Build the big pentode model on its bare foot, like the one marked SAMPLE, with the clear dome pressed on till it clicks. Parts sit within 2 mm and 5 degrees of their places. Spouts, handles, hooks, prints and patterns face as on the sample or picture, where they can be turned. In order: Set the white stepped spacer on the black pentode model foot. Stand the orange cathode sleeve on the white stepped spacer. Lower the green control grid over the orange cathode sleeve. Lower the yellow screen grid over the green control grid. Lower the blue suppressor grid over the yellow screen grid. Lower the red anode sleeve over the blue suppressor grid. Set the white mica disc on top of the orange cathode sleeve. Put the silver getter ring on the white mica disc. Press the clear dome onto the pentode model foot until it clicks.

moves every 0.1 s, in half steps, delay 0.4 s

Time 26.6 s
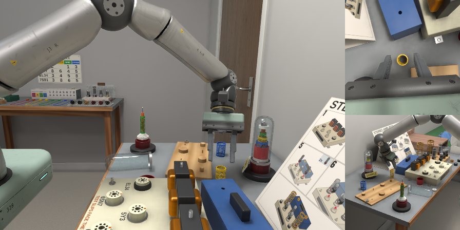C512 R536563392494588454401500513046e467469384

hold
R500522502
R500542502
R500544502
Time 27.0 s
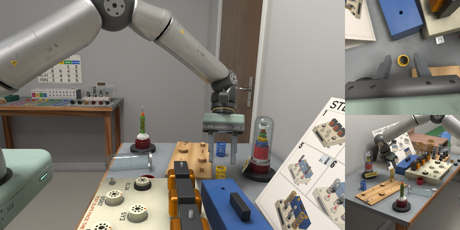C512 R536563392494588454401500513046e467469384

R498532500
R500518500
hold
hold
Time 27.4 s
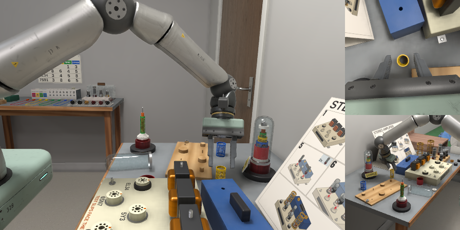C512 R536568392494588454401500512046e468472384

R500500500500500500475
hold
hold
hold
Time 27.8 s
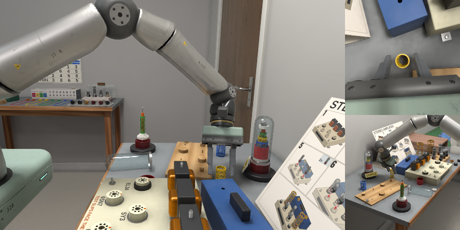C512 R536573392494588454401500512046e470474385

R500496500
R500484500
R497468504
R482450519
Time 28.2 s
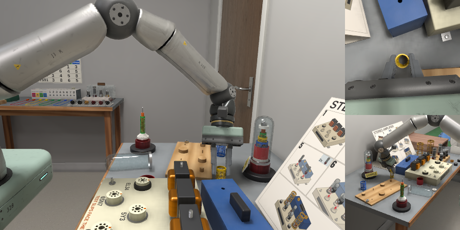C512 R536573392494588454401500512026e470474385

R464440540
R449442555
R441448562
R438452568
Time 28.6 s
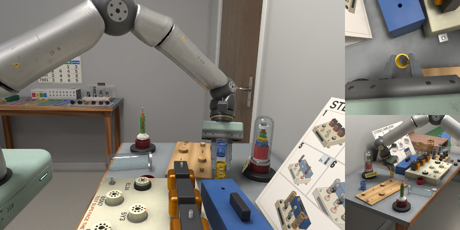C512 R535568393494588454401500512026e469472385

R438454570
R436458569
R436458569
R436458567
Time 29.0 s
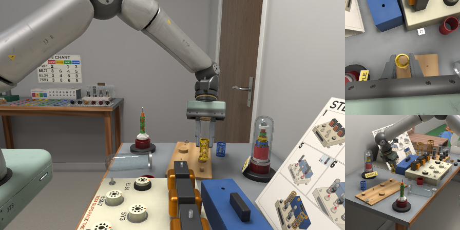C512 R523555405495588454401500512026e460463388

R438456568
R436456571
R438458572
R438458570
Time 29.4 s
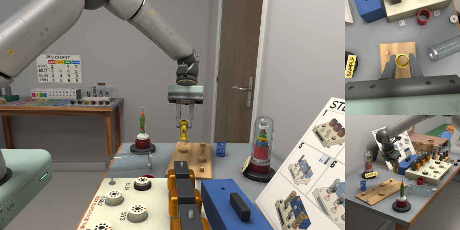C512 R509545421494588454401500512026e452456393

R436458567
R436456567
R438458568
R441466566
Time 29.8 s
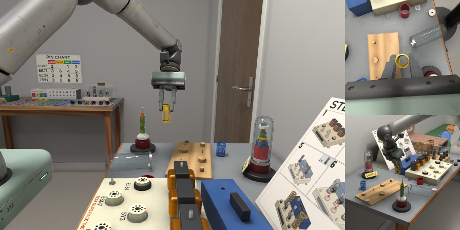C512 R495536436494588454401500512026e444453398

R446476559
R464496542
R482514521
R492514509
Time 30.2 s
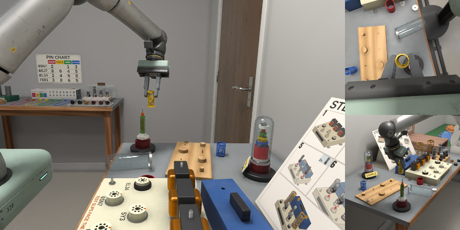C512 R481526451494588454401500512026e438452403

hold
hold
hold
R500520498
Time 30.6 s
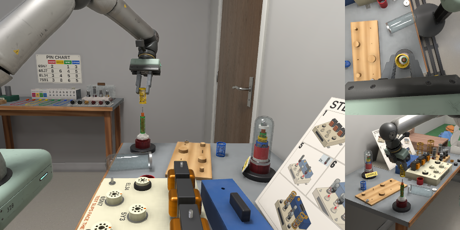C512 R474526459494588453401500512026e436453408

R500540498
R502550500
R502548500
R500544500
R500538500
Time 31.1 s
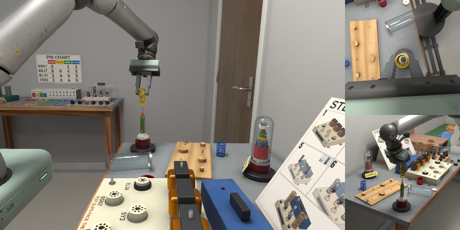C512 R473528459494588454401500512026e436454408

R500546500
R500560500
R500560500
R500548500
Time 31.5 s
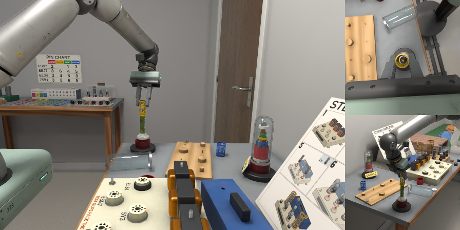C512 R474539459494588453401500512026e438456410

R500536500
R500524500
R500510500
hold
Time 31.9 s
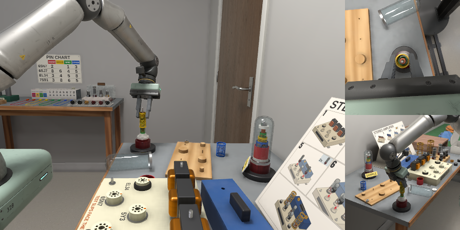C512 R474550459494588453401500512026e440460413

R500500500
hold
R500500500500500500518
hold
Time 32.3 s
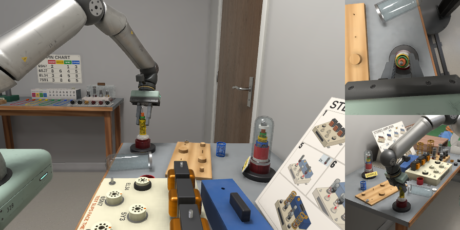C512 R474556459494588454401500512026e442462414

hold
hold
R500496500
R500478500
R500454500
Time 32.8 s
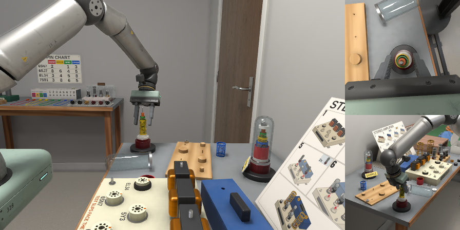C512 R474556459494588454401500512044e442462414

R502426498
R510406500500498500500
R535410496500488500500
R563430491498478500510
R588474486498472500500
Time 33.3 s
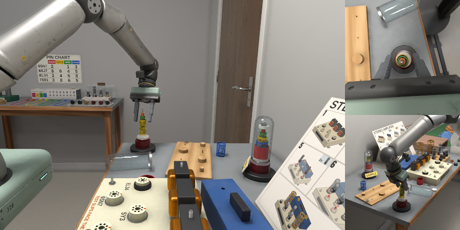C512 R474551459494588454401500512044e441460413

R600514486500468500500
R604540487500466500500
R600550488500466500500
R600554488500466498500
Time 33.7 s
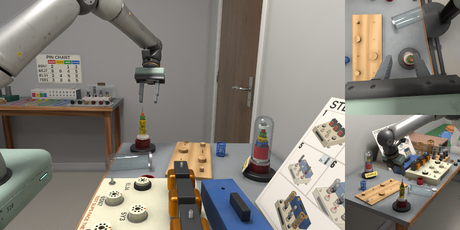C512 R481532458498588453400500504052e439456409

R602554487500466498500
R600552488500466498500
R600554490500466500500
R598554490500466500500
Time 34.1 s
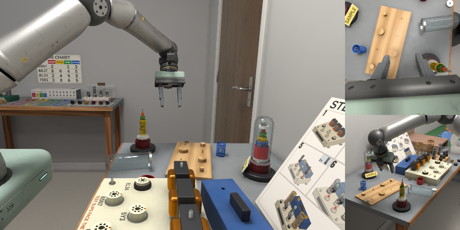C512 R503538455509588454402499479054e448464410

R596554490500466498500
R589554492502470498500
R578554494502474498500
R554546496500480498500
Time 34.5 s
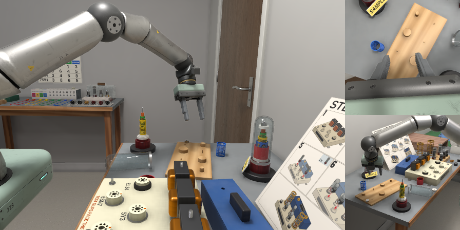C512 R525550453521588458411499455054e457475411

R529534499500488498500
R512518500
hold
hold
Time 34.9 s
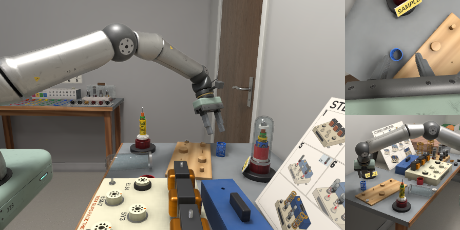C512 R545561451529588464423499436054e465487410

R500500502
hold
R500504500
R500522500
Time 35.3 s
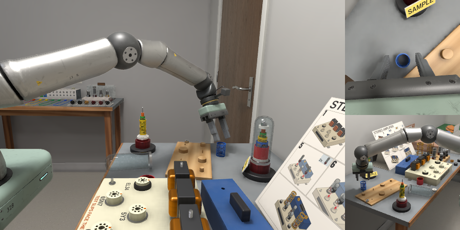C512 R549566450532588465426500432054e467491410

R500540500
R502542502
R500532500
R500518500
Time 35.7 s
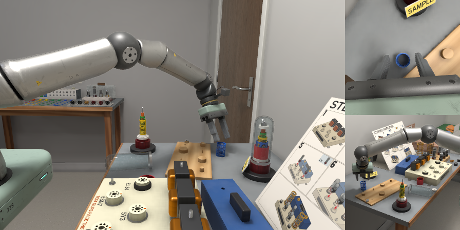C512 R549567450532588465426500432054e467491410

hold
hold
R500500500500500500476
hold
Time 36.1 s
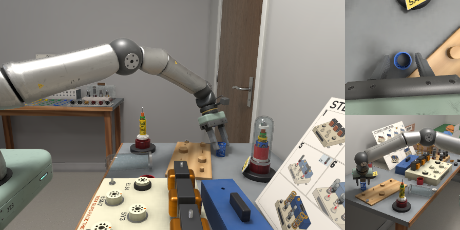C512 R549575451532588465426500432054e468495411

hold
hold
R500498500
R500484500
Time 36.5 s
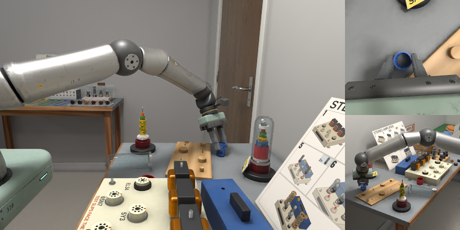C512 R549575451532588465426500432033e468495411

R496466499
R471446503500508500500
R444432506500516500500
R421430510500520500500
R409436509500524502500
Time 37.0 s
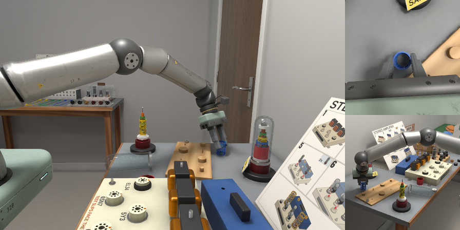C512 R549573451532588465426500432033e467495411

R402442512500526502500
R400444512500528502500e462446497
R400444512500528502500
R400444512500528502500
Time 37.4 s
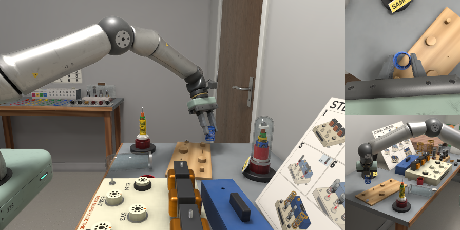C512 R535558452528588462419501442033e462482410

R398444513500528502500
R400446514500526502500
R400446514500526502500
R400446514500528500500
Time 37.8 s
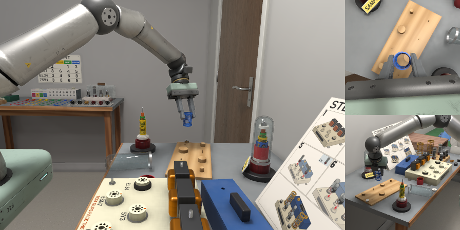C512 R514546454519588458409501459033e452468409

R402452512500528500500
R410462512500524502500
R435486508498518502500
R464508505498510502500
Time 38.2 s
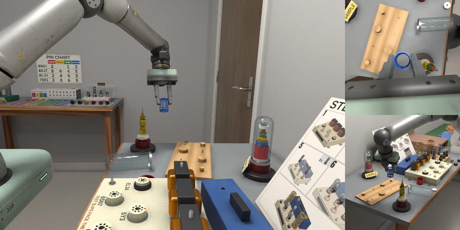C512 R492534457510589455402500479033e442458408

R485512503500504502500
hold
hold
hold
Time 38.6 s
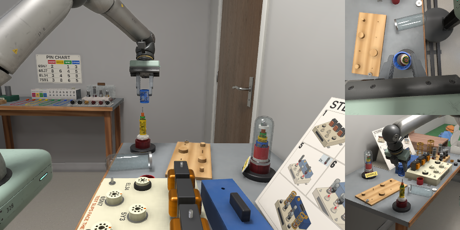C512 R475528458503588453400501494033e435452408

R500520500
R500542500
R500556500
R500560502
R500550502
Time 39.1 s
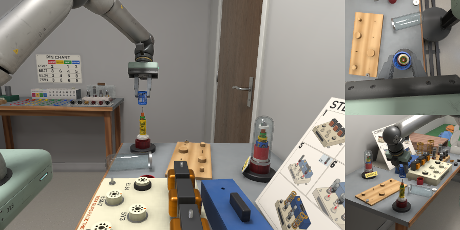C512 R474529459502588453400500495033e434452408

R500540500
R500542500
R500552500
R500556500
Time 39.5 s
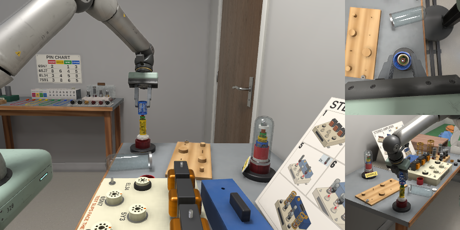C512 R474540459502588453400500495033e437455410

R500550500
R500538500
R502524500
hold
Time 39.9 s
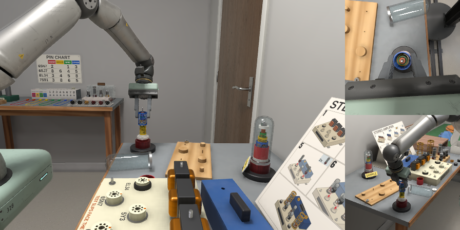C512 R474550459502588453400500495033e439459413

R500502500
hold
R500500500
R500500500500500500518
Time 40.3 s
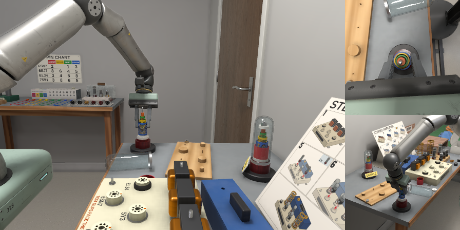C512 R474559459502588453400500495033e440462415

hold
hold
hold
R500496500
R500478498
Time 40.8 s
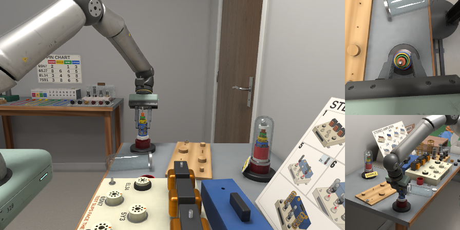C512 R474559459502588453400500495045e441462415

R501458492
R506442471
R508440445500500500510
R511464419
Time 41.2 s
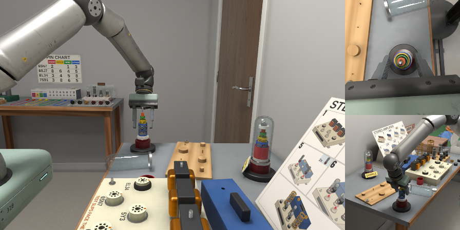C512 R474558459502588453400500495051e440462415

R514496403
R517518397
R515526399
R515532401
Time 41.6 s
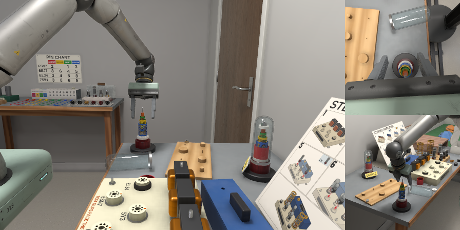C512 R475547450502588453400500495061e438454408

R515532401
R517532401
R515532401
R515534401
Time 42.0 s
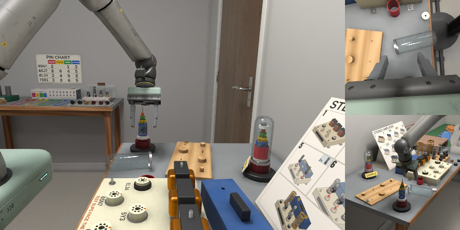C512 R479551428502588453400500495061e436447396

R514534405
R514534413
R512536423
R508534447
